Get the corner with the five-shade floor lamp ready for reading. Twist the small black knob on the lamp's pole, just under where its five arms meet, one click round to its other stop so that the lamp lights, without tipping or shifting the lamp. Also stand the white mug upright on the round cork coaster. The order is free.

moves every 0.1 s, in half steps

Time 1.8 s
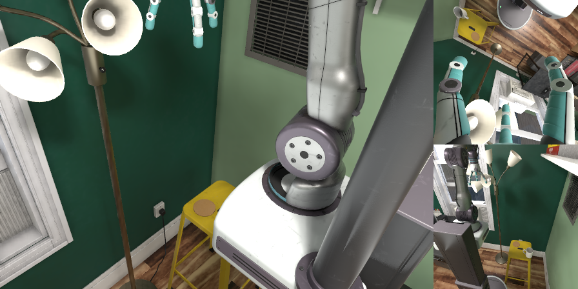C536 R486541389500600500435500424119t500431623i559534623m441534623e533499360

R502500503
R502502503
R501508502e500510500
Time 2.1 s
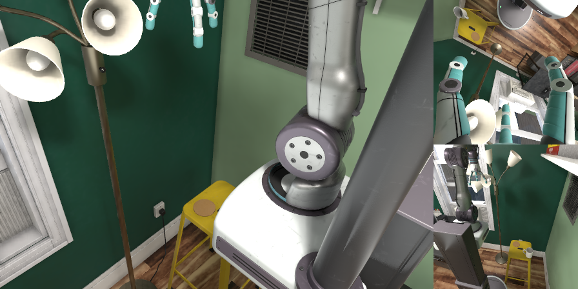C536 R486541389500600500435500424119t500431623i559534623m441534623e533499360

R501518502e500520500
R501528502e500530500
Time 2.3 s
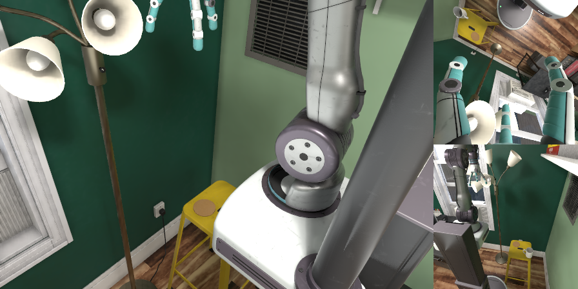C536 R486543389500600500435500424119t500431623i559534623m441534623e533500360

R502536503e500538500
R502546503e500544500
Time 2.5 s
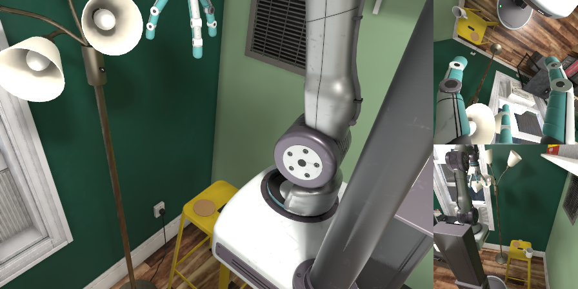C536 R486547389500600500435500424119t500431623i559534623m441534623e533504360

R502554503e502546499
R502556503e503544498
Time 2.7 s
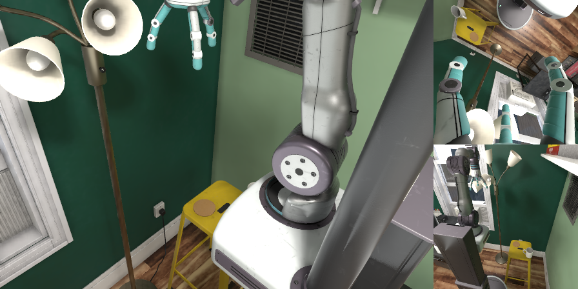C536 R486552389501600500435500424119t500431623i559534623m441534623e533508360

R502548503e502544499
R503544501e500544500
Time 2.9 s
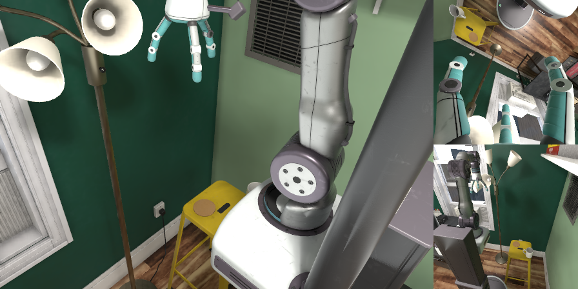C536 R486557389500600500435500424119t500431623i559534623m441534623e533513360

R503542501e500546500
R501544502e500546500
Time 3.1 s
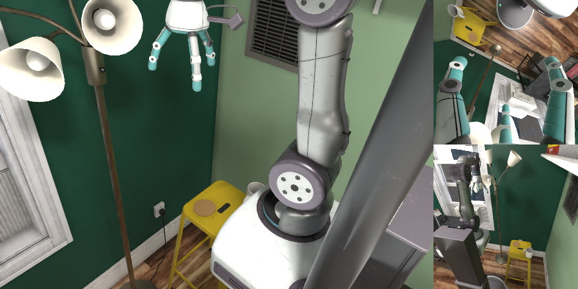C536 R486562389500600500435500424119t500431623i559534623m441534623e533517359

R502546503e500546500
R502548503e500546500
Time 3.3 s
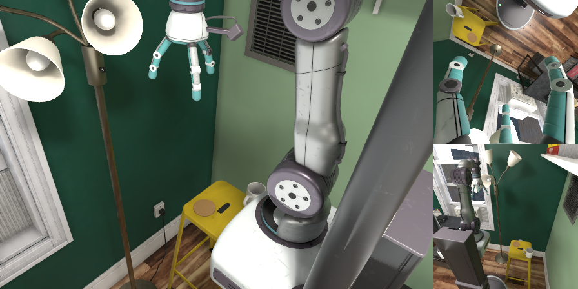C536 R486566389500600500435500424119t500431623i559534623m441534623e533522359

R502546503e500546500
R501546502e500546500
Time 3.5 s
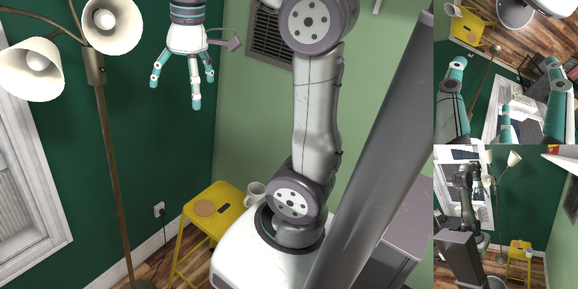C536 R486570389500600500435500424119t500431623i559534623m441534623e533527359

R501544502e500546500
R501546502e500546500
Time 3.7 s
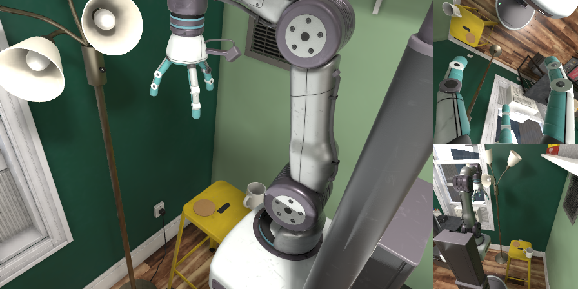C536 R486576389500600500435500424119t500431623i559534623m441534623e533531359

R502544503e500546500
R502546503e500546500
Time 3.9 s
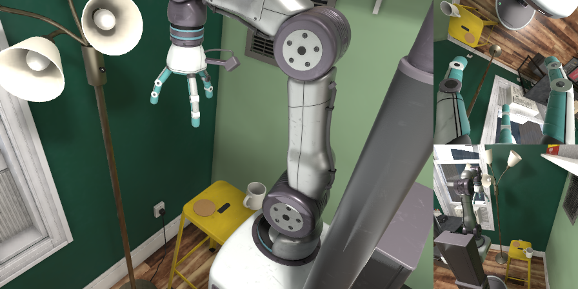C536 R486580389500600500435500424119t500431623i559534623m441534623e533536359

R502546503e500546500
R501546502e500546500
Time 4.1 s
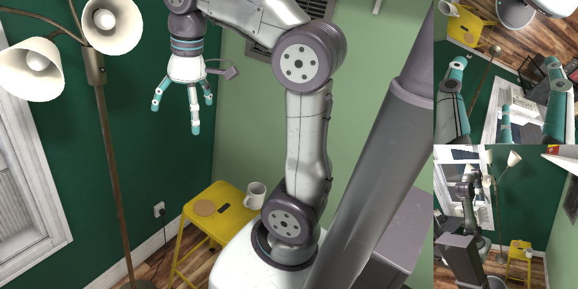C536 R486585389500600500435500424119t500431623i559534623m441534623e533540359

R501546502e500546500
R501544502e500546500
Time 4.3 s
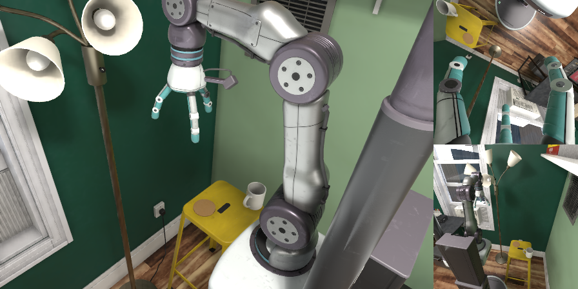C536 R486589389500600500435500424119t500431623i559534623m441534623e533545359

R502542503e500546500
R502542503e500546500
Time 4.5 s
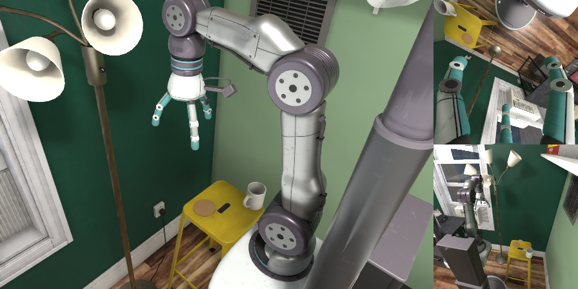C536 R486594389500600500435500424119t500431623i559534623m441534623e533549360

R501546502e500546500
R501546502e500546500
